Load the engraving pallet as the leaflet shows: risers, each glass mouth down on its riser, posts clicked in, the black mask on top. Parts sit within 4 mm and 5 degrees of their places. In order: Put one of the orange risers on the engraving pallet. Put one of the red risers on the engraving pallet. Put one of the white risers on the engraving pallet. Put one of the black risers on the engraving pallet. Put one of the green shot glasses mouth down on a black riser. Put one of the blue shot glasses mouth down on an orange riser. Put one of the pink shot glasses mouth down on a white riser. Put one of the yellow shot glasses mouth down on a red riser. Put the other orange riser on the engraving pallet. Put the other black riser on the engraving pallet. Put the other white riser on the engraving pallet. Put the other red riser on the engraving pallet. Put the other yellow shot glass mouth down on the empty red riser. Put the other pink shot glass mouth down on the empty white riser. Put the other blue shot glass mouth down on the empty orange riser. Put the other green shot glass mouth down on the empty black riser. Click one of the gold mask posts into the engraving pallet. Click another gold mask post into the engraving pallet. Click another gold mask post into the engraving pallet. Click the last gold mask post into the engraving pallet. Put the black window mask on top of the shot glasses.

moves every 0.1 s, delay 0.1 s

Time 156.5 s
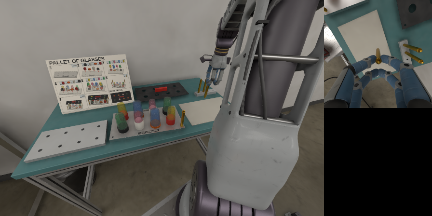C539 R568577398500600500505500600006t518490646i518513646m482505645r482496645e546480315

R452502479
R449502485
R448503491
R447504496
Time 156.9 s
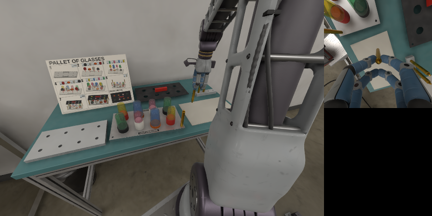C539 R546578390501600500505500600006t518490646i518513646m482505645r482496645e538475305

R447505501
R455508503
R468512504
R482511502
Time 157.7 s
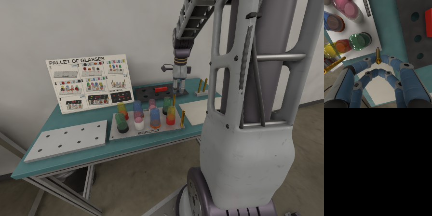C539 R522585391500600500505500600006t518490646i518513646m482505645r482496645e530476308

hold
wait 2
R499503501
R499507502
R499509501
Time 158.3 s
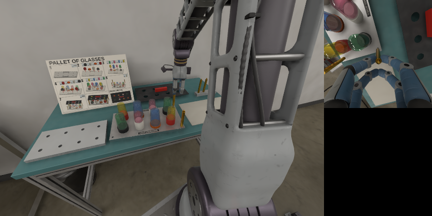C539 R522586391500600500505500600006t518490646i518513646m482505645r482496645e530477309

R500508500
R500508500
R500507500
hold
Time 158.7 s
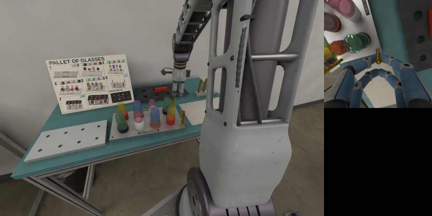C539 R522590391500600500505500600006t518490646i518513646m482505645r482496645e529477311

hold
R500502500
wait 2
R500504499t500530481i500455467
R500506498
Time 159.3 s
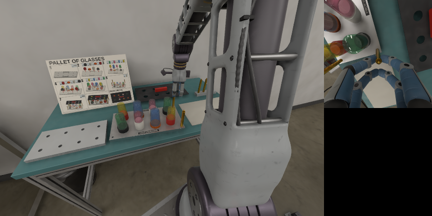C539 R522590391500600500505500600006t518491646i518513646m482505645r482496645e529478311

R500508498
R500509499
R500506499
R500502499t500531480i500456469
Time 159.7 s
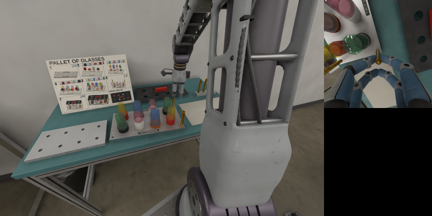C539 R522591391499600501505500600006t518490646i518512646m482505645r482496645e529478311

R500499499
R500497500
hold
hold
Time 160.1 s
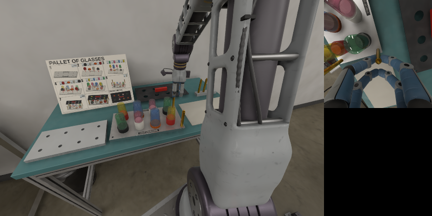C539 R522590391500600500505500600006t518490646i518512646m482505645r482496645e529477311

R500497501t500525486i500464478m500468478r500533477
Rt500509496i500486495m500488494r500512494
R500497500t500500499i500500501m500499500r500500501
R500497500t500500499i500501500m500501500r500499500
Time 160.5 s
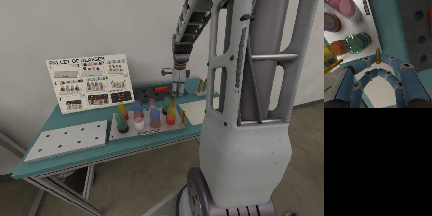C539 R522590391500600500505500600008t518489646i518513647m482506645r482495646e529477311

Rt500500499
Ri500500499m500500499r500500499
R500499500t500499499i500502499m500502499r500498499
R501495500t500494500i500507499m500508500r500492500
R502482501t500490501i500508500m500511501r500488501
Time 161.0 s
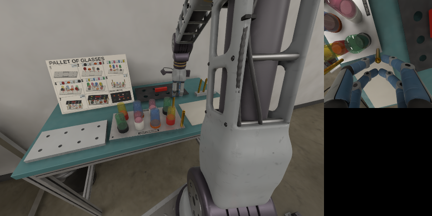C539 R522589391500600500505500600013t518487646i518515647m482508645r482493646e529477310

R505471504500501500500t500493501i500505500m500510501r500489501
R518472514500503500500t500498501
R533481524500504500500t500501500i500499500
R541489530500505500500
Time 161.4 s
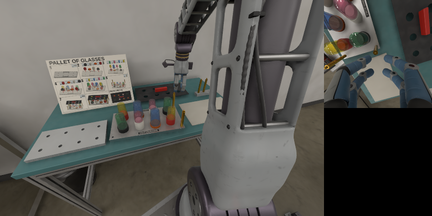C539 R525579394500600500507500600027t518478647i518522646m482519646r482481647e531476308

R542493531500506500500r500499500
R543497531500506500500
R543498531500505500500
R543499532500505499500
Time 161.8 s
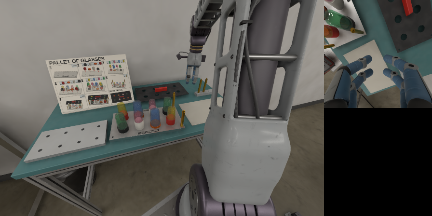C539 R544575407499600500515500599025t518479647i518521646m482520646r482480647e537481318

R542500532500506499500
R542500531501506499500
R542500531501505500500
R542502531500505500500
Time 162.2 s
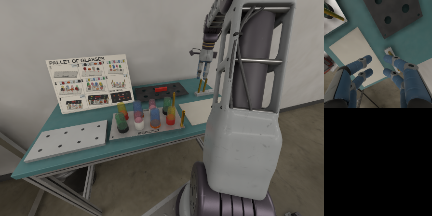C539 R562575421500600500523500597025t518479647i518521646m482520646r482480647e545489331

R540505529500505499500
R528509520500504499500
R515512511
R506510505501501500500
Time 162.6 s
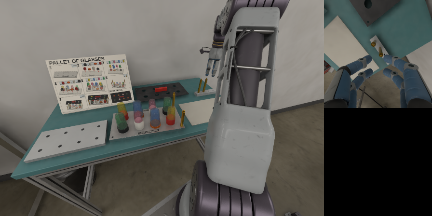C539 R578577432500600499530501595025t518479647i518521646m482520646r482480647e553501343

R501506501
R499503500
hold
hold
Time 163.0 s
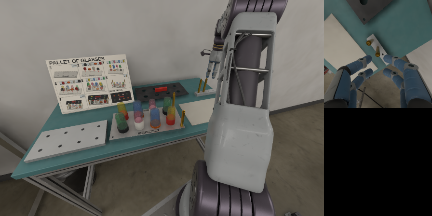C539 R580580434500600500531500595025t518479647i518521646m482520646r482480647e554502344

hold
R500507499t500503500i500498500m500498500r500503500
R500514499t500504499i500495499m500495499r500506499
R500518500t500515494i500480492m500480492r500521491
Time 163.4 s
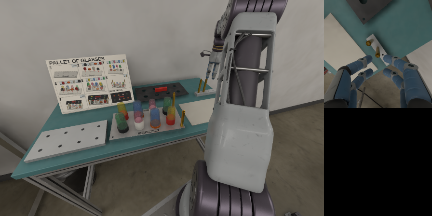C539 R580582433500600500531500595023t518481647i518520646m482519646r482481647e554502344

R500518500t500501500i500499500m500499500r500501500
R500514500r500494502
R500510499t500493503i500510505m500509504r500490504
R500508500t500496502i500508504
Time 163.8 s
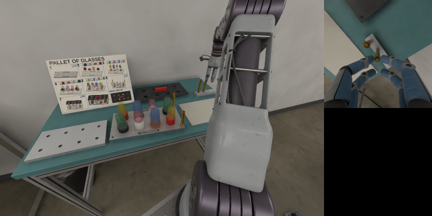C539 R580589433500600500531500595015t518484646i518515645m482515645r482485646e555503345

Rt500499501i500502502
Ri500499500
hold
Rt500503499i500496499m500499500r500501500
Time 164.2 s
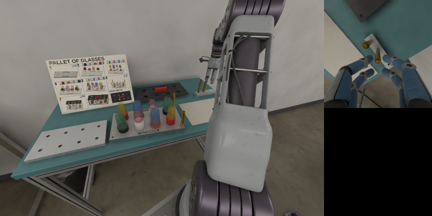C539 R580589433500600500531500595021t518482647i518518647m482517646r482483646e555504345

Rt500506499i500494499m500495500r500504500
Rt500506500i500494500
Rt500505500i500495500m500495500r500504500
Rt500499500i500501500m500495500r500504500
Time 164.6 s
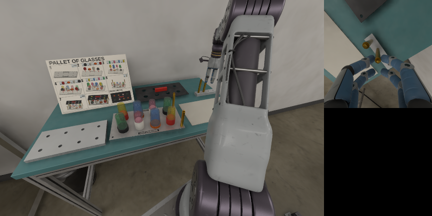C539 R580589433500600500531500595011t518487647i518514647m482513646r482486646e555504345

Ri500500499m500495500r500504500
Rm500495500r500504500
Rm500495500r500505500
Rm500496500r500505500
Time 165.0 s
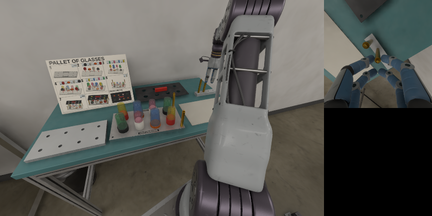C539 R580589433500600500531500595013t518485647i518514647m482507647r482490646e555504345

Rr500505500
Rt500513495i500482493m500483491r500517492
Rt500525487i500466481m500466477r500532478
R500499500t500533479i500456468m500457463r500542464
R500493500m500458465r500541466
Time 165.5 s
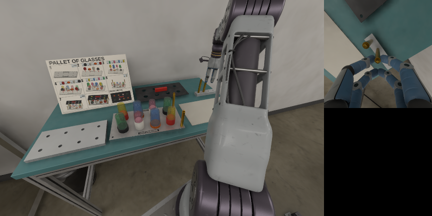C539 R580590433500600500531500595008t518488646i518512646m482505646r482495646e555504345

R500484500t500531480m500458465
R500471500
R499459499
R498449498
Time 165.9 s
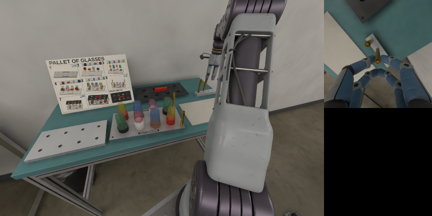C539 R580583433500600500531500595007t518489645i518512646m482504646r482495645e554502344

R495447496500501500500
R491448493500502500500
R484452488500504500500
R473468480499506500500
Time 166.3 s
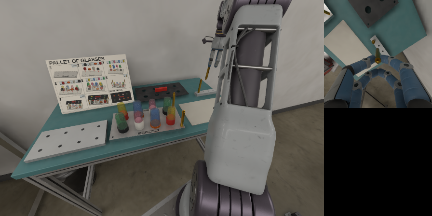C539 R577560432500600500532500595007t518489645i518512646m482504646r482495645e552498340

R463485473499508500500
R458496469500509500500
R457499467500510500500
R457501467500510501500
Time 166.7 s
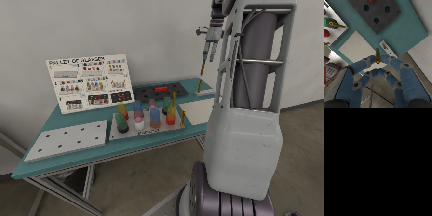C539 R563552421501600500543500590007t518489645i518512646m482504646r482495645e544487328

R457502467500510501500
R457501467500510501500
R456501468500509500500
R457501468499509500500
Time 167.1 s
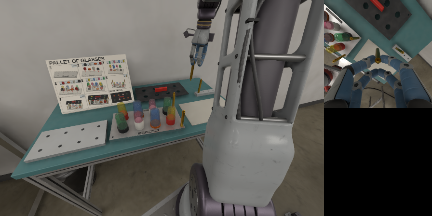C539 R544553406500600501556499583007t518489645i518512646m482504646r482495645e536478312

R457501467499510501500
R457501467500510501500
R456500467500509501500
R456501467499509501500
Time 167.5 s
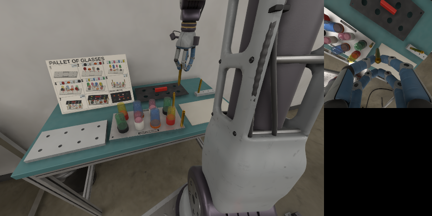C539 R525553392501600500568499574007t518489645i518512646m482504646r482495645e531473299

R457501467500510501500
R457501468500510500500
R457501467499510500500
R457502468499510501500
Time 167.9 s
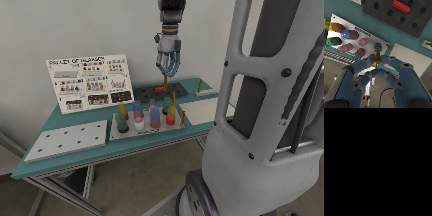C539 R506554377501600501578499563007t518489645i518512646m482504646r482495645e528471288

R457501467500509501500
R456501467500509501500
R456501468500510501500
R457501468499510501500
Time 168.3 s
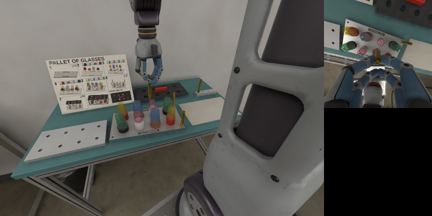C539 R487555363501600501586499551007t518489645i518512646m482504646r482495645e528470280

R457501467499510501500
R457501467500510501500
R456502467500509501500
R456502468499509501500
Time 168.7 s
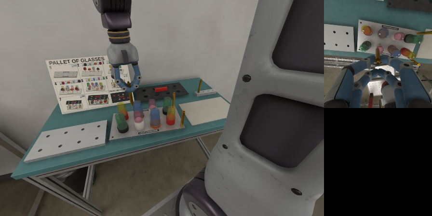C539 R468555349500600501593499538007t518489645i518512646m482504646r482495645e526470278

R458504469499509501500
R464517473500508500500t500530482i500457468
R471533479500507500500
R482545487499504501500
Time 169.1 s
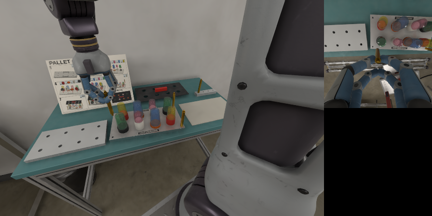C539 R450559335501600501597499525007t518489645i518512646m482504646r482495645e521470279

R491549493499502501500
R496544498
R499534499
R500520500
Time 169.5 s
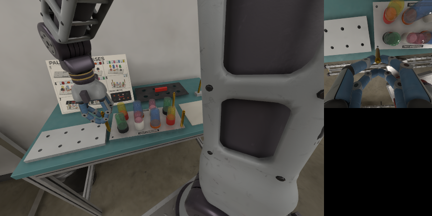C539 R445579331501600500598499521007t518489645i518512646m482504646r482495645e513472284

R500510500
R500504500
hold
R500500500
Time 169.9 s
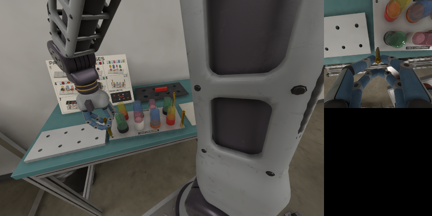C539 R445585331500600500598500521007t518489645i518512646m482504646r482495645e511473285

hold
hold
R501501501
R502503502
R502506501
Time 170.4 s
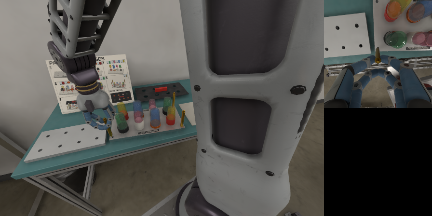C539 R445585331500600500598500521007t518489645i518512646m482504646r482495645e511473285

R501508500
R500509500
R500509500
R500506500
